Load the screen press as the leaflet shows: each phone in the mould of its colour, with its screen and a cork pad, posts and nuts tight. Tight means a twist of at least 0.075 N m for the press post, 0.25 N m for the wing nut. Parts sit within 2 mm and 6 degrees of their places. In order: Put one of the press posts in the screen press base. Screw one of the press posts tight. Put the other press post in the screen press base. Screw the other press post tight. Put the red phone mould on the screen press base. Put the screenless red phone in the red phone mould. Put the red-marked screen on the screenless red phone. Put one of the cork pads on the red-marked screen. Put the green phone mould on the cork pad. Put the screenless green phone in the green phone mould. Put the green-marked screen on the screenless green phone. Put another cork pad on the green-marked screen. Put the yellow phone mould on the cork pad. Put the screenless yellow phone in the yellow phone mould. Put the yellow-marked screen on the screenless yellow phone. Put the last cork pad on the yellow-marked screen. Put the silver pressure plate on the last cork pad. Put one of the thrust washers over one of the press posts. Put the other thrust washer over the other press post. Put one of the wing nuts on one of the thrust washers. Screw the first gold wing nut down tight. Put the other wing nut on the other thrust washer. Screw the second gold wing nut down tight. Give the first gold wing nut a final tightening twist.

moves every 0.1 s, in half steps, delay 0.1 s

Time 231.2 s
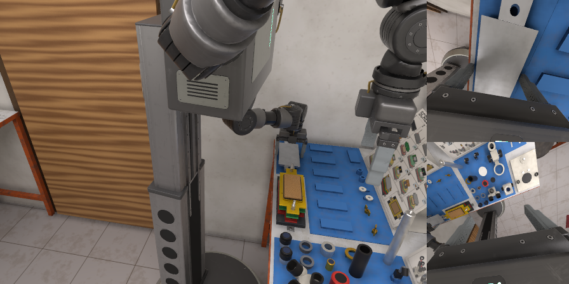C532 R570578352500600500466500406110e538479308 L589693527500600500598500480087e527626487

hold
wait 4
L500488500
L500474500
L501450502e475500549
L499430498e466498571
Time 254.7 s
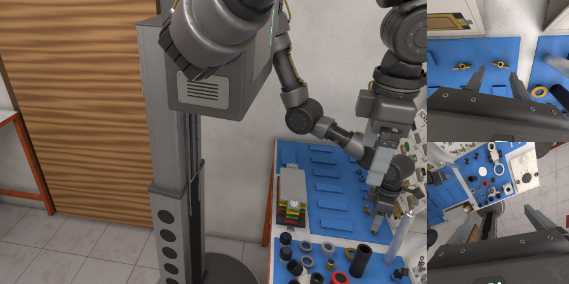C532 R571578352500600500466500406110e538479308 L635687418500600500452500412054e581614469

hold
L500500500
hold
hold
L500508500
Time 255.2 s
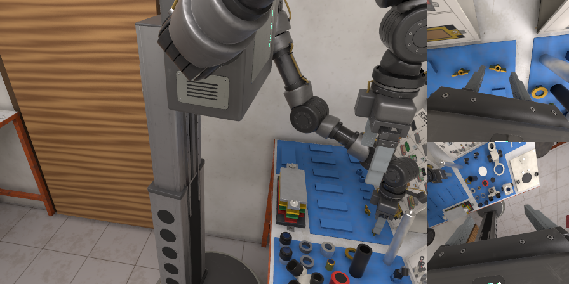C532 R570578352500600500466500406110e538479308 L636687418500600500450500414054e582613468

L498514501
L498518501500498500500
L498518501
L500520500
L500520500
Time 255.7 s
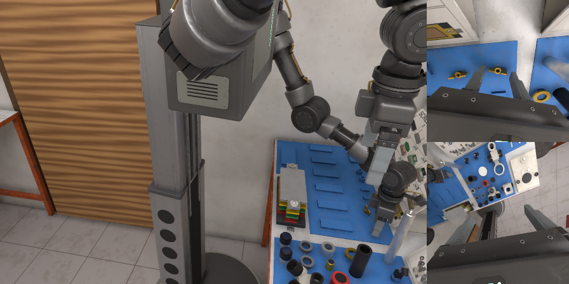C532 R570578352500600500466500406110e538479308 L636692418500600500450500413054e583612468

L500516500
L500512500
hold
hold
hold
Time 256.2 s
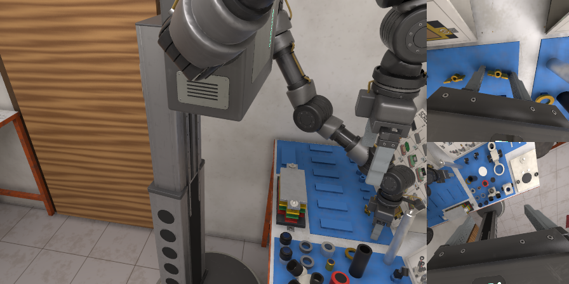C532 R570578352500600500466500406110e538479308 L636694418500600500450500413054e584611467

L498500501500500500478
hold
hold
hold
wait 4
L500492500
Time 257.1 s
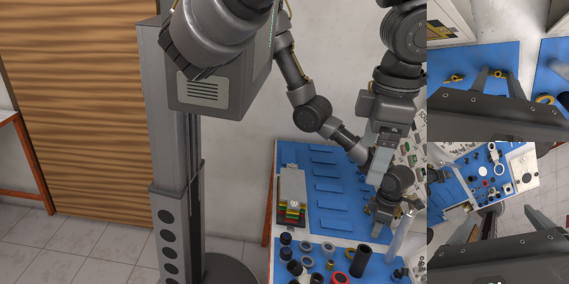C532 R570578352500600500466500406110e538479308 L636694418500600500450500413041e584611467

L496484501499498498500
L478470504500490500500
L456460508500480500500
L426450511500466500500
L400444518500452500500
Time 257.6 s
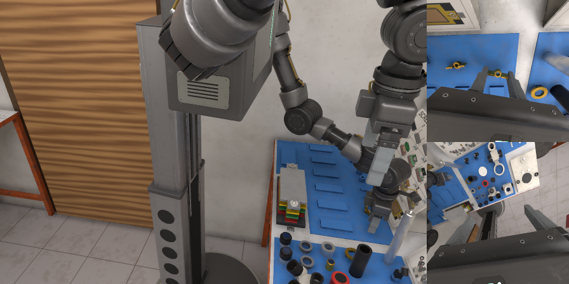C532 R571578352500600500466500406110e538480308 L628686419500600500462500408041e573618472

L382440519500444500500
L377442520501442502500
L377448520501442502500
L380454521501442502500e422518549
L377464520501442502500
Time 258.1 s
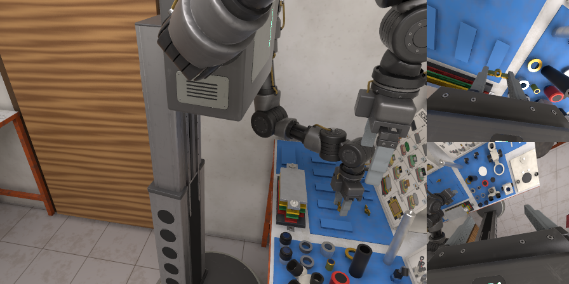C532 R570578352500600500466500406110e538480308 L599672424501600500510500400041e549626484

L377476520501442502500
L383488521501444502500
L394496520498450501500
L422502514498464501500
L450502507500476503500
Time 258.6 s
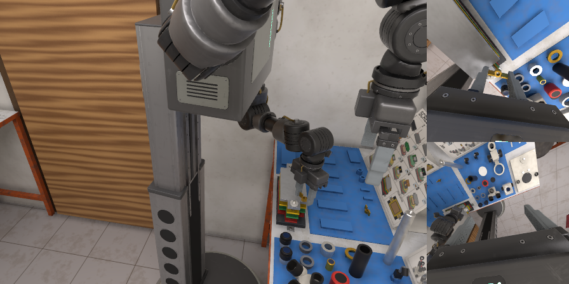C532 R570578352500600500466500406110e538480308 L572669429501600500551499414041e540627499

L477502503501488502500
hold
hold
hold
hold
L500504500
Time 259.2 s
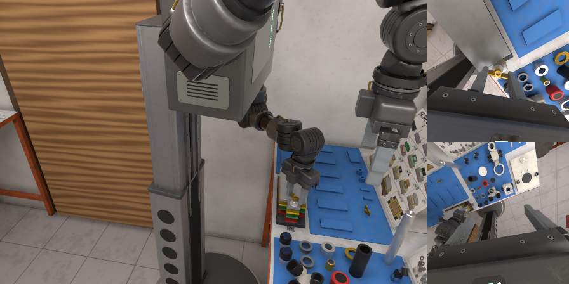C532 R570578352500600500466500406110e538480308 L570669429500600500555500417041e539627500

L499508498
L499512498
L500512500
hold
L500504500
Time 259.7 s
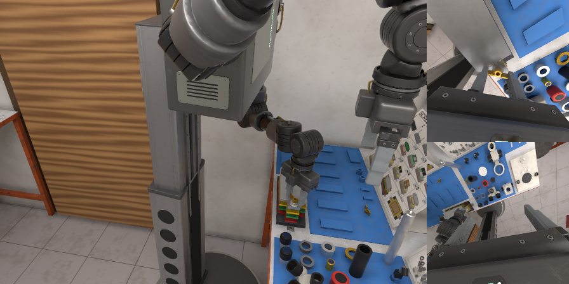C532 R570578352500600500466500406110e538480308 L569672429500600500555500417041e539627500

L500502500
hold
hold
L500502500500530500500
L500502500500562500500
L500502500500578500500
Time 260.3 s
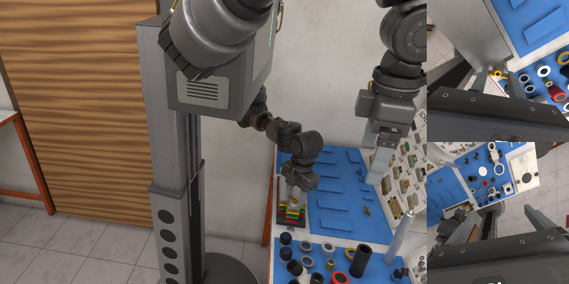C532 R570578352500600500466500406110e538480308 L569672429500600500545500410041e538627499

L500502500500578500500
L500502500500560500500
L500502500500540500500
L500502500498524501500
L500502500500518500513
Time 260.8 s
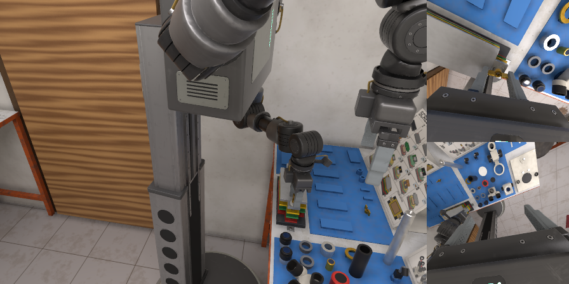C532 R570578352500600500466500406110e538480308 L569672429500600500496500400041e535627498

L500502500500512500500
hold
L500502500
L497500500
L484494499
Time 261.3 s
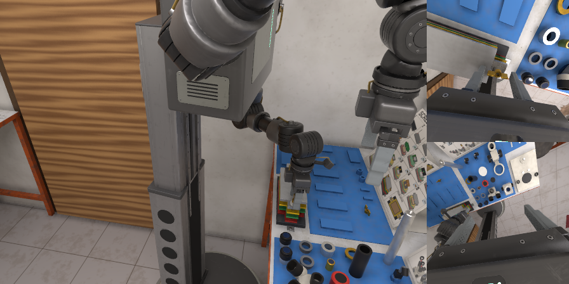C532 R570578352500600500466500406110e538480308 L569672429500600500489500401054e535627498

L471490495
L468488481
L481488472
L502492483
L522498503
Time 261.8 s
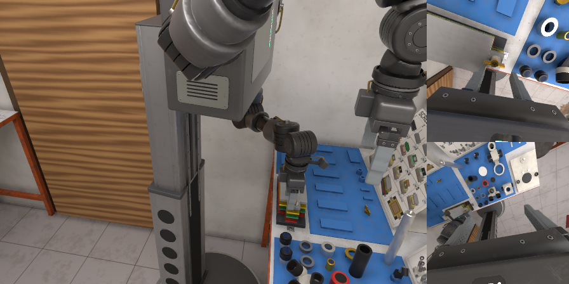C532 R570578352500600500466500406110e538479308 L564670426500600500489500401054e535627496

L534500509
L537500502
L536500491
L531500479
L521500469
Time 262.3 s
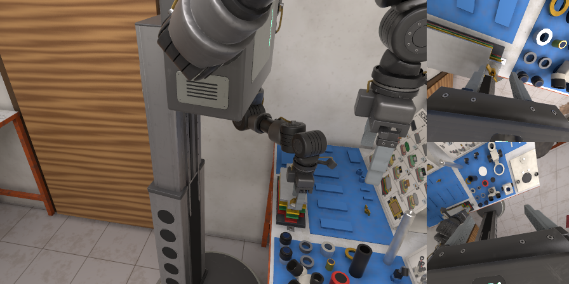C532 R570578353500600500466500406110e538479308 L572670425500600500489500401054e537627492

L509498463
L495498464
L485498466
L472500473
L465500484
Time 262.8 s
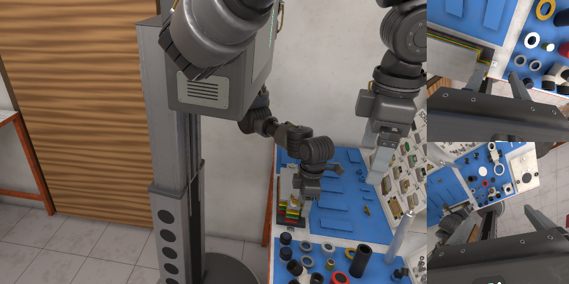C532 R571578352500600500466500406110e538479308 L572670417500600500489500401054e541627487

L462500499
L463500511
L470500523
L479500531
L491502537
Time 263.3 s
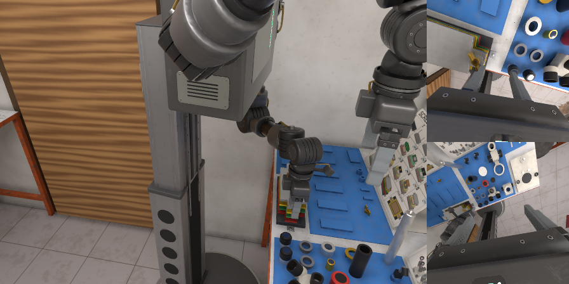C532 R570578352500600500466500406110e538480308 L564670419500600500489500401053e538627492

L502502536
L517502535
L526502531
L533500517
L539500505
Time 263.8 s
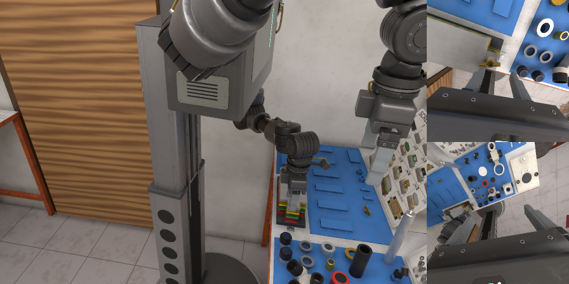C532 R570578352500600500466500406110e538480308 L567670426500600500489500401053e536627496

L540500490
L533500480
L518500484
L507498492
hold
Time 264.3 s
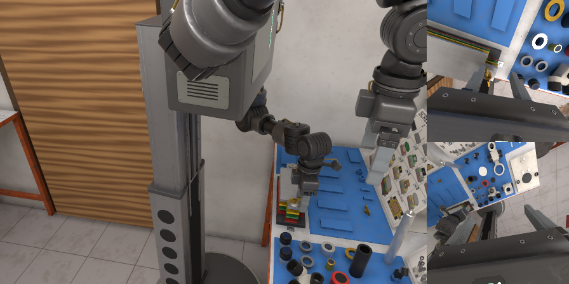C532 R571578352500600500466500406110e538480308 L574670424500600500489500401054e539627492

hold
hold
L501500484
L503500470
L494500462
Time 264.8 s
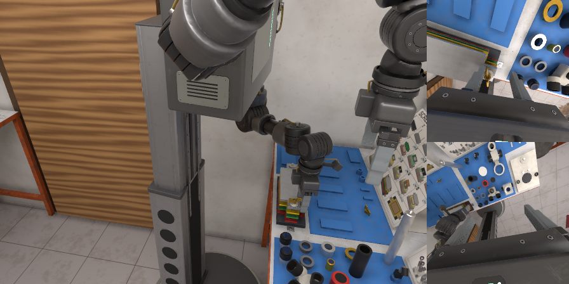C532 R570578353500600500466500406110e538479308 L574670422500600500489500401054e540627490

L483500465
L472500473
L467500483
L463500498
L464500509
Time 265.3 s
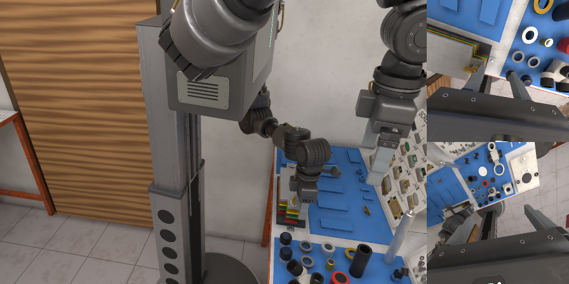C532 R571578352500600500466500406110e538480308 L569670416500600500489500401054e541627488

L470500523
L479500531e477500530
L491502537e477500530
L503502538
L517502535
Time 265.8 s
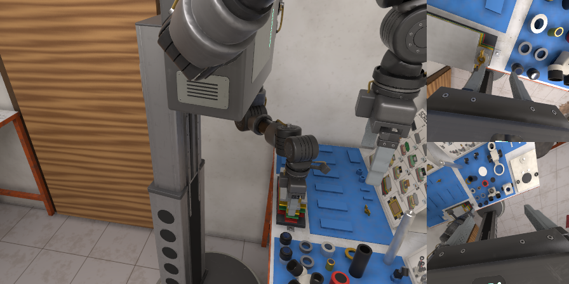C532 R570578352500600500466500406110e538480308 L564670422500600500489500401053e536627494

L526502531
L533500517
L536500505
L537500489
L533500477
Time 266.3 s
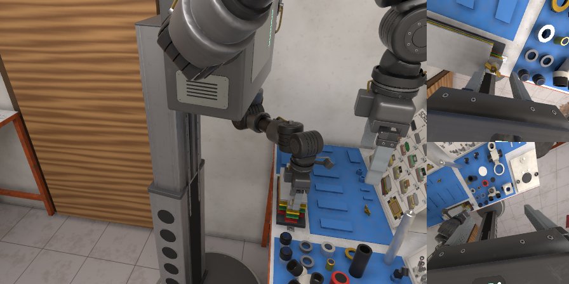C532 R570578353500600500466500406110e538479308 L570670427500600500489500401054e536627494

L521500469
L508498464
L495498464
L485498466
L474498472
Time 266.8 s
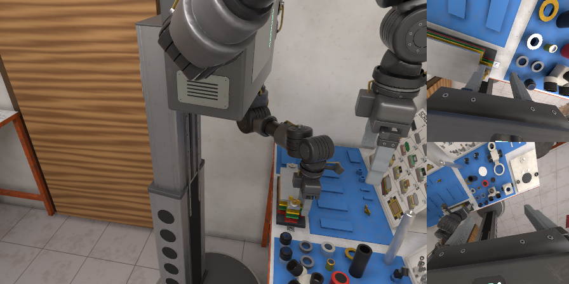C532 R570578353500600500466500406110e538479308 L573670419500600501489501401054e541627488

L467500483
L462500496
L463500511
L467500523
L477500533
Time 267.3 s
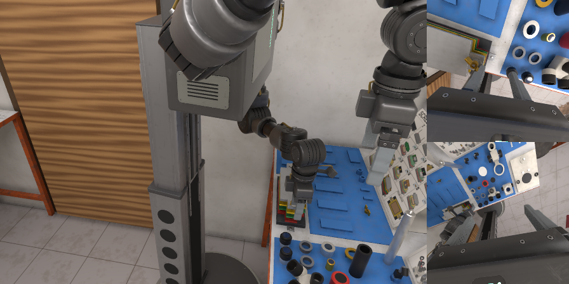C532 R571578352500600500466500406110e538479308 L565670417500600500489500401054e539627490

L491502537
L502502536
L515502536
L526502531
L534500519
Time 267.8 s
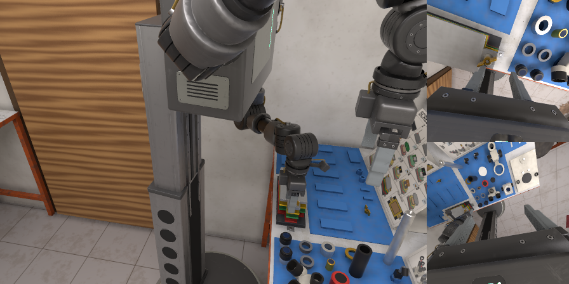C532 R570578352500600500466500406110e538479308 L565670425500600500489500401053e536627496

L538500504
L538500491
L534500479
L521500469
L509498463
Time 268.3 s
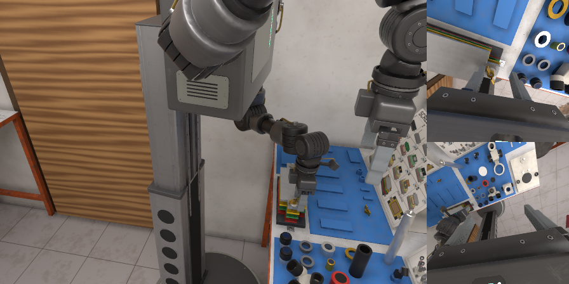C532 R571578352500600500466500406110e538479308 L573670424500600500489500401054e539627492

L497498462
L488498464
L488500474
hold
hold
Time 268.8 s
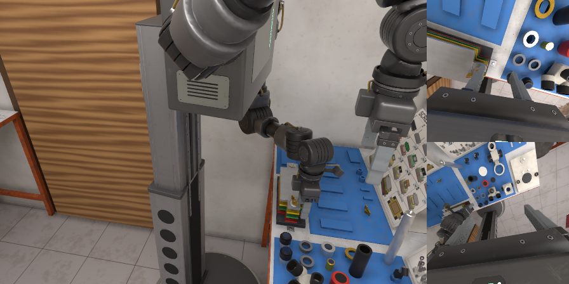C532 R571578352500600500466500406110e538479308 L572670417500600500489500401054e541627487

L498498501
hold
L498494501
L498486501
L500480500
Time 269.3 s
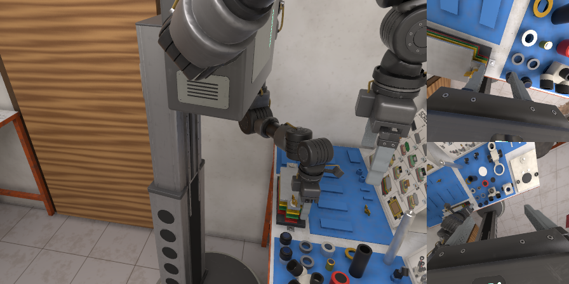C532 R571578352500600500466500406110e538479308 L572670417500600500489500401054e541627487

L504484502
L518492507
L536498515
L560506523
L580512530500498500500
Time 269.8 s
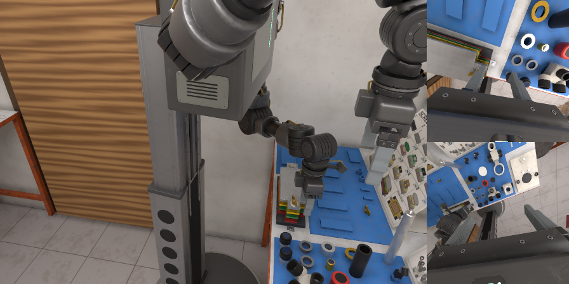C532 R570578352500600500466500406110e538479308 L577667419500600500489500401054e542627486

L593518533
L598524534
L599530535500498500500
L601534537
L598538536
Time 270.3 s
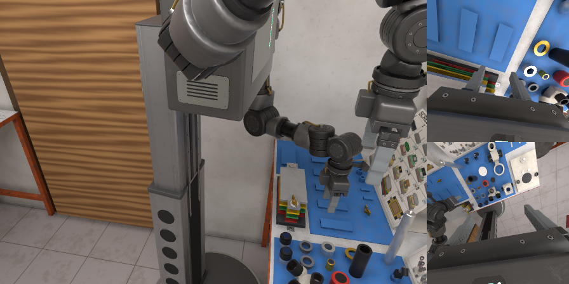C532 R570578352500600500466500406110e538479308 L601673427499600500491500400054e549626483

L599538535500498497500
L599538535
L601536537
L594532534
L590528532500498500500
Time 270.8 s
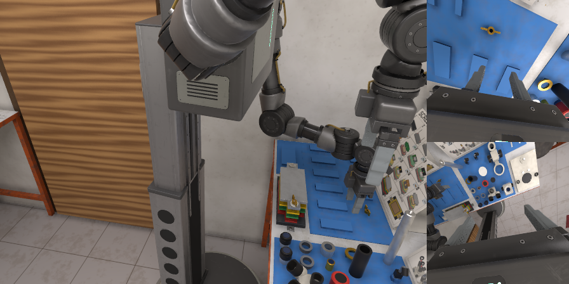C532 R570578352500600500466500406110e538479308 L625683436500600500491500400054e564623480

L572522526
L552514519
L528508511500500497500
L511502504
L501500502
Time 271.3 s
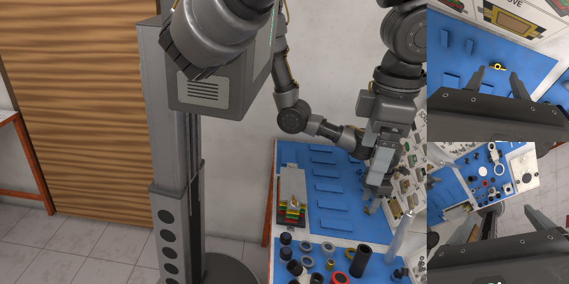C532 R571578352500600500466500406110e538479308 L639687440500600500492500400054e574619480

hold
L500500500
L500502500
L500514500
L500526500
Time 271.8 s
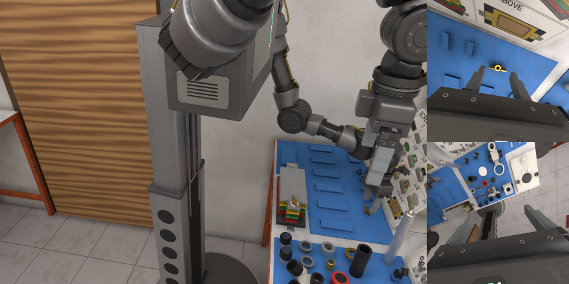C532 R570578352500600500466500406110e538479308 L639688440500600500492500400054e574619480

L500530500
L500524500
L500518500
L500512500
hold
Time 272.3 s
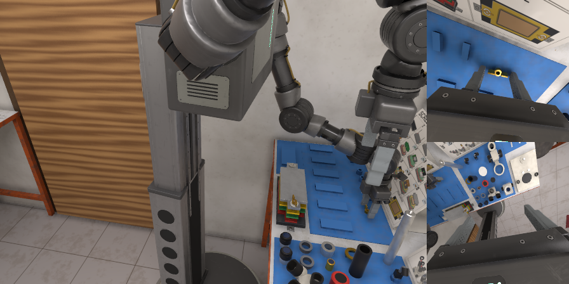C532 R570578352500600500466500406110e538479308 L639694441500600500492500400054e575619479

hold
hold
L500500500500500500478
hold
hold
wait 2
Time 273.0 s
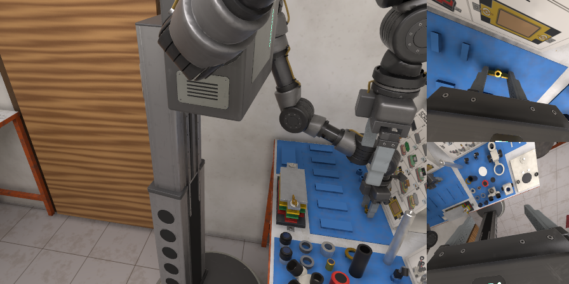C532 R570578352500600500466500406110e538479308 L640694440500600500492500400041e575619479

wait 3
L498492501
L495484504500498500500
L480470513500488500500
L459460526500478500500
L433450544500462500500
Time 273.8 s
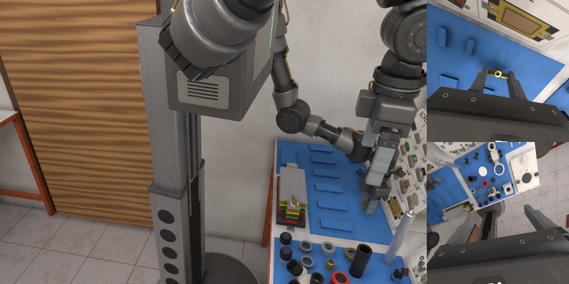C532 R571578352500600500466500406110e538479308 L636689443500600500500500400042e569621482

L410444560500450500500
L395442570501442502500
L390442573501438502500e389518559
L390448573501438502500
L390454576501438502500
